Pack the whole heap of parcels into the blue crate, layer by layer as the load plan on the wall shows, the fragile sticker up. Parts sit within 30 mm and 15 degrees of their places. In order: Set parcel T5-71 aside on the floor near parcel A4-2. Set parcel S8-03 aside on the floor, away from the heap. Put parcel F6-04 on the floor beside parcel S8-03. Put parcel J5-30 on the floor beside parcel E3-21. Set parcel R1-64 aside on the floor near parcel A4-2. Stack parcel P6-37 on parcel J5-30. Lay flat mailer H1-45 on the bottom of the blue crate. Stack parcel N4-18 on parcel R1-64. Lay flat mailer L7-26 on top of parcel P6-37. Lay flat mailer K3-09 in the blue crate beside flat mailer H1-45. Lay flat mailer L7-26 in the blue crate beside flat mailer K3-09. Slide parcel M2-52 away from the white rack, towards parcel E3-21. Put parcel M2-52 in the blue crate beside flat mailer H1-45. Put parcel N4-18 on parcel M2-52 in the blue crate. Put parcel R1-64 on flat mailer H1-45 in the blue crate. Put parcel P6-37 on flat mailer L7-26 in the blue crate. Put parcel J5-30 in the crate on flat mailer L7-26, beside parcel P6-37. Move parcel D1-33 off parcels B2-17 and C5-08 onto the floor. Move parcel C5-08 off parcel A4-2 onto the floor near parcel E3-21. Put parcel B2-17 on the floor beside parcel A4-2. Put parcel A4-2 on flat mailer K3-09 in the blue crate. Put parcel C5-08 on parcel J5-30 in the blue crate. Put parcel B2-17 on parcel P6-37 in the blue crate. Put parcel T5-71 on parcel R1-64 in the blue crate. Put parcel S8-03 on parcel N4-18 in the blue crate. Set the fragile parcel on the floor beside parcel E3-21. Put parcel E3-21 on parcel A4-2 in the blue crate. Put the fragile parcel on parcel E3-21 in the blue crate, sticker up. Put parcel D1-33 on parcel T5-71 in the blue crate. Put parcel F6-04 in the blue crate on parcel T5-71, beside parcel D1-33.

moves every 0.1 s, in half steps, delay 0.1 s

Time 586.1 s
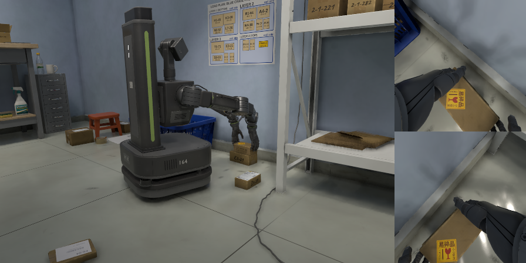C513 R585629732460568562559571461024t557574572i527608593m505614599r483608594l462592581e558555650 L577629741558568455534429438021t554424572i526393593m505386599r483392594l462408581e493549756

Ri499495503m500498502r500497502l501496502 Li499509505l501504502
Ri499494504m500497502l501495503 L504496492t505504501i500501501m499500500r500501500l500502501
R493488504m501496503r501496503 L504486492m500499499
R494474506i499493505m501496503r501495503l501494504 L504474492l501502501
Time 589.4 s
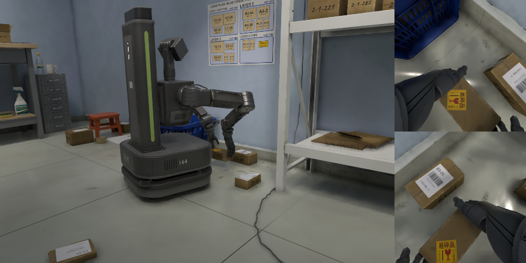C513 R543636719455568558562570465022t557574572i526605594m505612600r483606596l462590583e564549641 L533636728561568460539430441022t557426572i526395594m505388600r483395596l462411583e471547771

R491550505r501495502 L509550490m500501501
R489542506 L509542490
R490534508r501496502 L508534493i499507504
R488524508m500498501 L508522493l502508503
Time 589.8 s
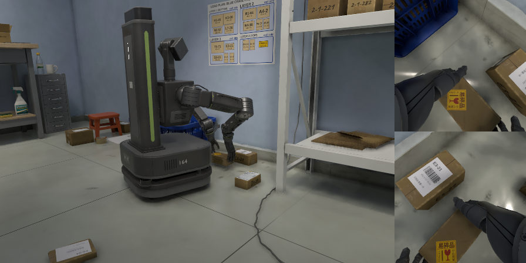C513 R544643719455568558562570465021t557574572i526604595m505611601r483605596l462588583e562557640 L534643728561568460539430441022t557426572i526395594m505388600r483395596l462411583e473552770

Rm500499501l502494503 Lr501504502
Rr501497502
Ri498492505
Lr500503501
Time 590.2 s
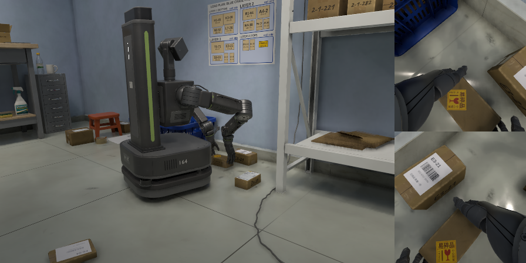C513 R544646719455568558562570465022t557574572i526604595m505612600r483605596l463589583e561560640 L534647728561568460539430441022t557426572i526395594m505388600r483395596l463411582e473554769

Rr500497502
Ri499495503m500502498r500501500l500497502 Li499503503m500497498r500499499l501504503
R491498505m500503498 L508496493i499503502m500496498l500503503
R493498504i499497502m500504497r500502499l500498501 L505496496i499503502m500496498r500498499
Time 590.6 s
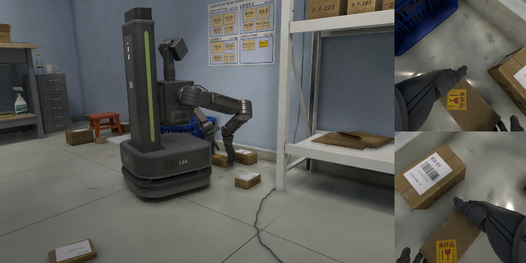C513 R543647719455568558562570465023t557574572i526606594m505613599r483607595l462590582e561560640 L534647728562568460539429441024t557426572i526393594m505386599r483393595l462410582e473554769

R498498501i500499501m500505496r499504497l499500500 L502496499i500501500m500495496r500496498l500502501
R500496500m500503498 L498496501i501500500m500497497r500496498l500502501
R501496497503500501500i500502498m500505496r499506495l499503498 L497496503i502497498m500496496r499494496l500499499
Ri501502498 L495496504i502496497m500497497l500498498
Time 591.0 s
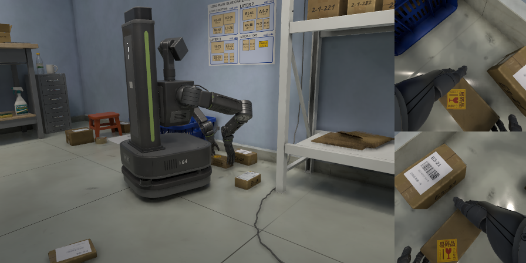C513 R543647719455567558561571466027t557574572i526608593m505618596r482611592l461592581e561560640 L534646728562567459539429442027t557426572i526392593m505381596r482389592l461409581e473554769

R501490497i501503497l499503498 L497490503i501496497l500497498
R501480497i501504497l500502498 L497480503i500497497l499497497
R502458499 L499458503l499497498
R502436499l500501499 L500436500i500499499e495458510
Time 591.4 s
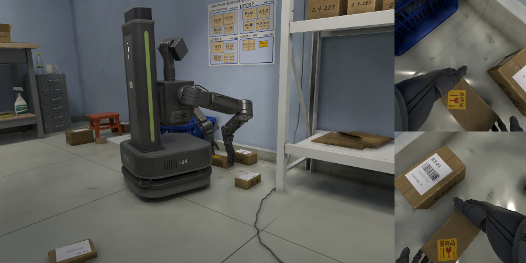C513 R543645719454567559561571466030t557574572i527612589m505621593r482615589l461595579e562559639 L533645728563566459538428442030t557426572i527388589m505379593r482385590l461405579e472554770

R500416500 L500416500
R504408499 L503408501
R516414503502500499500 L515416506504502499500
R537430509505502496500 L532432513505502496500
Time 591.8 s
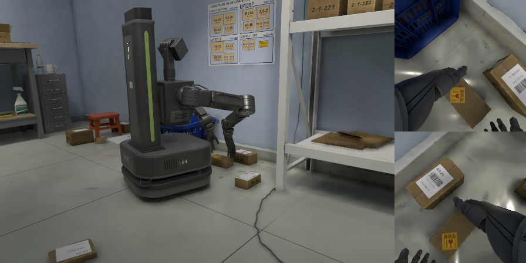C513 R544633719455567559561571466031t557574572i527613589m505621593r482615589l460596578e564553637 L533633728563566459538428442031t557426572i527387589m505379593r482385590l460404578e470546772

R569454517508504493500 L562454528510504492500
R597474524511506488500 L589474540513506489500e540484482
R622488531514508485500 L610488552515508487500e549490477
R635494533515510482500 L620492557516510484500e559498469
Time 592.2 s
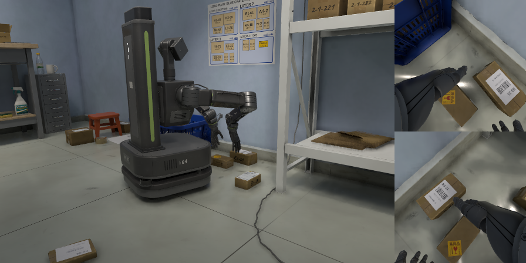C513 R554626722458566562563570468031t557574572i527613589m505621593r482615589l460596578e566548635 L543626733564566461534430438031t557426572i527387589m505379593r482385590l460404578e472541772

R638498534515510482500 L623496560518510484500e557504468
R633498531515510482500 L618496557518510484500e554512467
R609498524514508485500 L596498548515506487500e549514469
R582498517511508488500 L571498535511504490500
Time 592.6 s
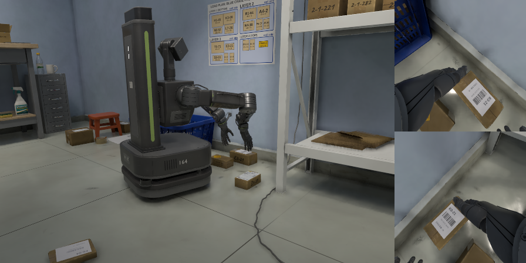C513 R575625727467564569568567470031t557574572i527613589m505621593r482615589l460596578e566549636 L562625741567564463525433430031t557426572i527387589m505379593r482385590l460404578e480541767

R548498511 L543498521
L523498511
R509500503 L509498503501500497500
hold
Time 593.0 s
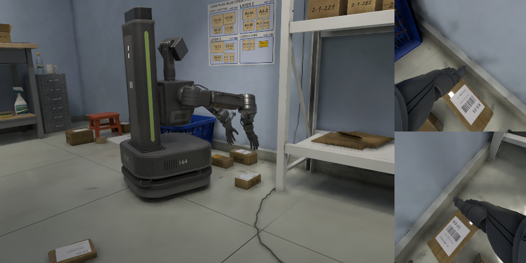C513 R583625729471563572570565471031t557574572i527613589m505621593r482615589l460596578e565551637 L569625745569563464522435427031t557426572i527387589m505379593r482385590l460404578e485542764

hold
hold
R499524498 L500524500
R499546498 L500546500500502500500
R499560498 L500560500
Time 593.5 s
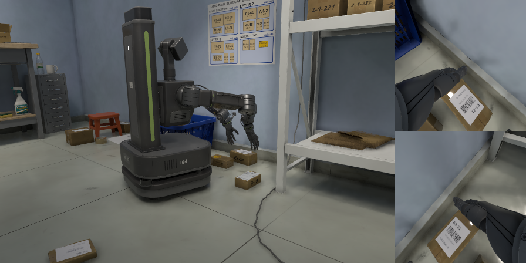C513 R584626729472563572570565470031t557574572i527613589m505621593r482615589l460596578e565552638 L569626745569563464522435427031t557426572i527387589m505379593r482385590l460404578e485543764

R499558498 L498558501
R497556499 L498556501
R497558499 L498558501
R499556498 L500556500
